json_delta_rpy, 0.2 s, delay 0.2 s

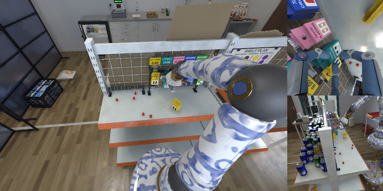R 571 -88 186, 58 -5 -82, -43 83 -35, 28, tips 0 -23 133, 19 11 133, -19 11 133. Base. Camera 19 142 682, 68 -8 -73, -11 -99 0

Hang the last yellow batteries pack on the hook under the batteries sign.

{"arm": {"position": {"x": 2.0, "y": 0.2, "z": 2.1}, "rotation": {"roll": 1.5, "pitch": -2.0, "yaw": -0.5}}}
